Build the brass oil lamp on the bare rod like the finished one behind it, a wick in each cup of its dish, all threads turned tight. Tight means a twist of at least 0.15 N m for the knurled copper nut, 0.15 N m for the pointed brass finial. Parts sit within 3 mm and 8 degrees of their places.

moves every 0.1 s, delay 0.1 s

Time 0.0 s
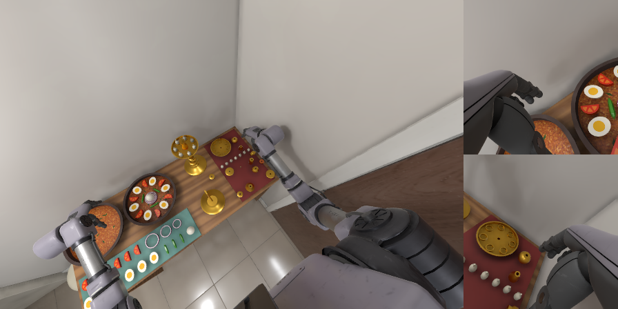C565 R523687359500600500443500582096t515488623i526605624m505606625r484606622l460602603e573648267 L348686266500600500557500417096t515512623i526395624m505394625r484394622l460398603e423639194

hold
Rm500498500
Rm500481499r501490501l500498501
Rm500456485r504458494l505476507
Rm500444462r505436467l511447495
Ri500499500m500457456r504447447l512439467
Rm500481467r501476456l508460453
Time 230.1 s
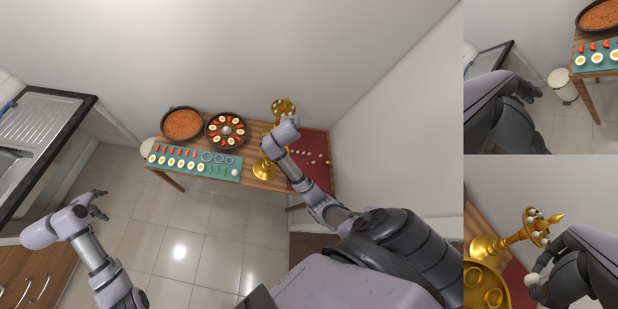C565 R563652346538593504515490598005t515533623i522560625m505545563r488543556l472540551e581649262 L367671267507600496547493412096t515512623i526395624m505394625r484394622l460398603e431641194

R454500482500520500500
R467508482500518500500
R481514485499514500500
R493515490499509500500
R499510496500505500500
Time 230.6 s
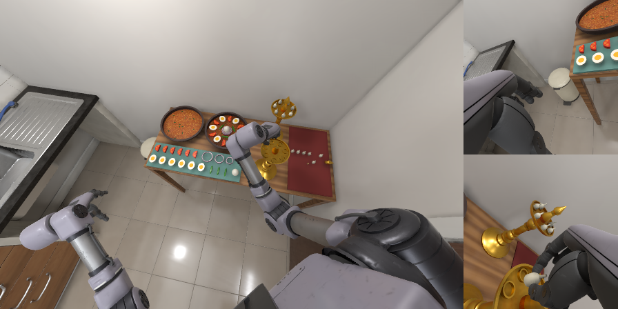C565 R543654337537593492546490588005t515533623i522560625m505545563r488543556l472540551e545650256 L367671267506600496547493412096t515512623i526395624m505394625r484394622l460398603e431641194

hold
R500500500
hold
R500501500
R500504500
R500507500
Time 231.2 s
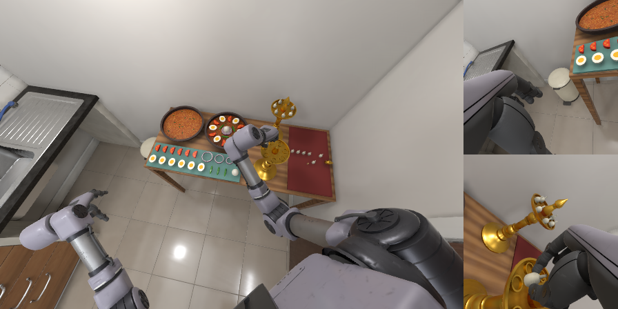C565 R542656336536593490550490586005t515533623i522560625m505545563r488543556l472540551e544650255 L367671267507600496547493412096t515512623i526395624m505394625r484394622l460398603e431641194

R500510499
R500511499
R500510500
R500509500
R500505500
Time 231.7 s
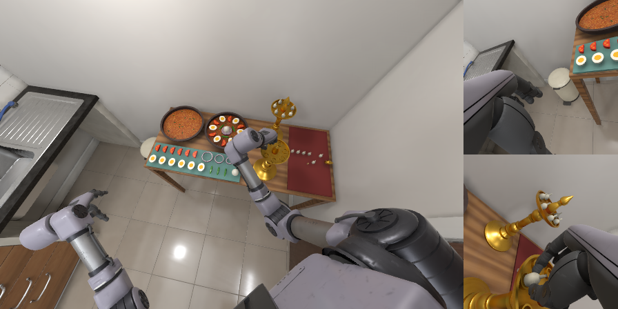C565 R542661335536593490550490586005t515533623i522560625m505545563r488543556l472540551e546651253 L367671267507600496547493412096t515512623i526395624m505394625r484394622l460398603e431641194

R500502500
hold
hold
Rt501507499i499493498
Rt501502499i500498499
Rt500499500i500501500
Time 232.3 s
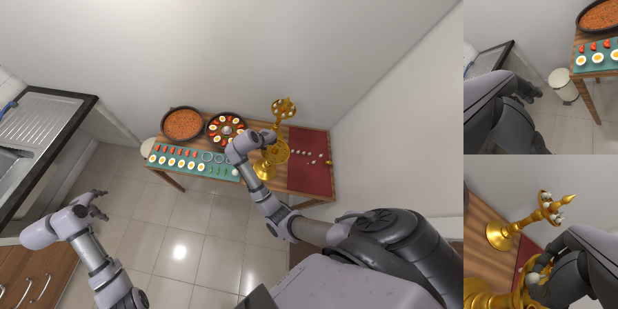C565 R542663336536593490549490586005t515533624i522560625m505545563r488543556l472540551e546651252 L367671267507600496547493412096t515512623i526395624m505394625r484394622l460398603e431641193

hold
Rt500499500i500501500
Rt500499500i500501500
Rt500497500i500503500
Ri500502500
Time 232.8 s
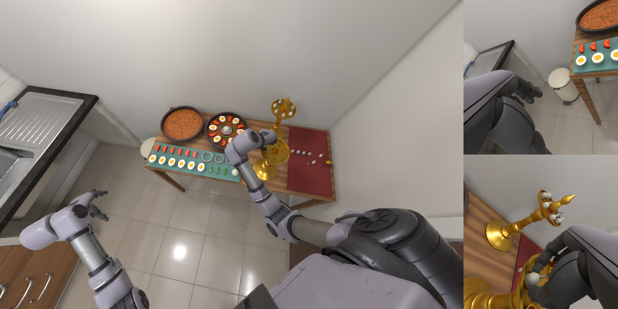C565 R543663336536593490549490586008t515531624i522562625m505545563r488543556l472540551e546651252 L367671267507600496547493412096t515512623i526395624m505394625r484394622l460398603e431641193

Ri500502500m500499503r500499503l500499502
Rt500498500i500502500m500498507r500498506l500499504
R500498500t500498501m500498507r500497507l500499504
R500488500i500502501m500499507r500498506l500499505
R500478500m500500505r500499504l500499504
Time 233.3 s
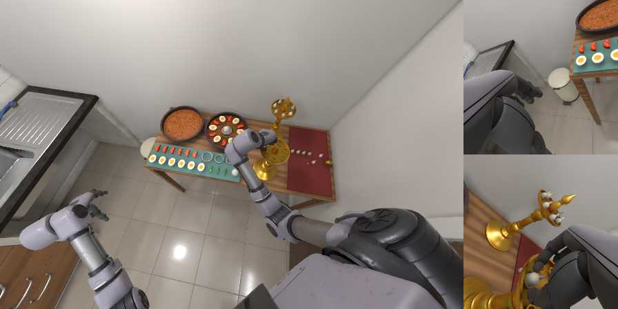C565 R543662335536593490549490586012t515527624i522566625m505543568r489541561l473539554e546651252 L367671267507600496547493412096t515512623i526395624m505394625r484394622l460398603e431641194

R503477503t500499500r500500503l500499504
R509480508m500501502
R523486518
R535490528m500500501
R546496535
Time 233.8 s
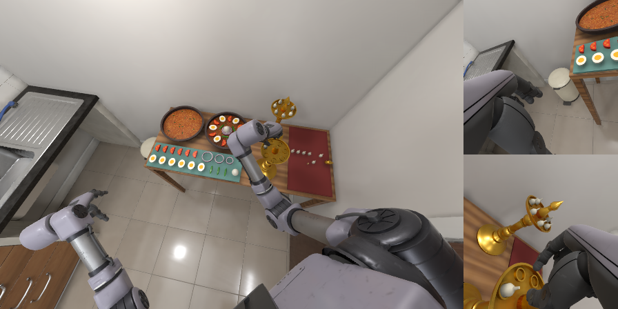C565 R549652341536593490549490586015t515526624i522567626m505544574r489540566l473538559e554649265 L367670267506600496547493412096t515512623i526395624m505394625r484394622l460398603e431641193

R551501537
R555507537
R555512534
R554517529
R555523526501501500500
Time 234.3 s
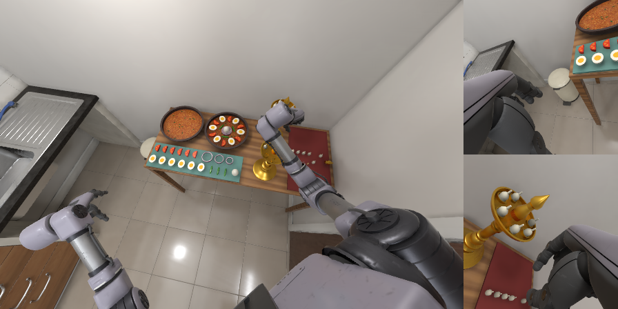C565 R575654359536593489550491586014t515526624i522567626m505543574r489540566l473538559e582643278 L367671267507600496547493412096t515512623i526395624m505394625r484394622l460398603e431641193

R555528522
R554533517
R554538510501501500500
R553541504
R551543498500502500500
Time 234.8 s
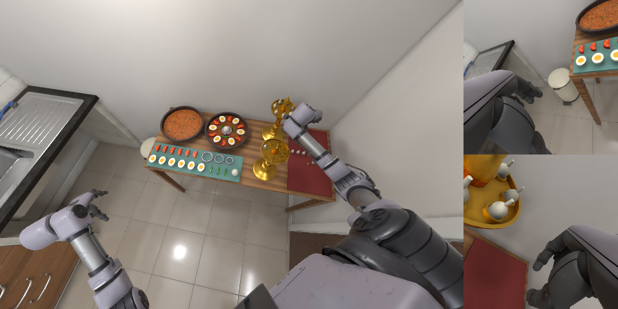C565 R604669370536593489551490585014t515526624i522567626m505543574r489540566l473538559e608631279 L367671267507600496547493412096t515512623i526395624m505394625r484394622l460398603e431641193

R548544493500502500500
R547547486501502500500
R545546480501502500500
R545546475
R541544472500501500500
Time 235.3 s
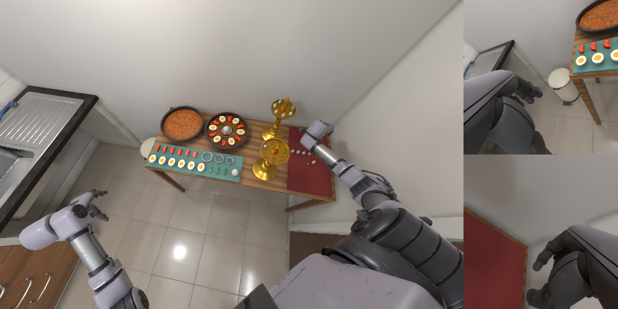C565 R631692365536593487555490583014t515526624i522567626m505543574r489540566l473538559e617628273 L367671267507600496547493412096t515512623i526395624m505394625r484394622l460398603e431641193

R536540471500502500500
R530535473
R520524481
R511514489
R505506495
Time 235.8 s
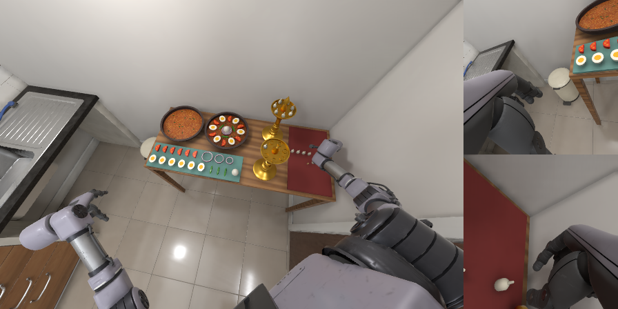C565 R649712352535593486557490582014t515526624i522567626m505543574r489540566l473538559e618630265 L367671267507600496547493412096t515512623i526395624m505394625r484394622l460398603e431641194

hold
R500500500
hold
R499501500t500501500i500499500
R494507503
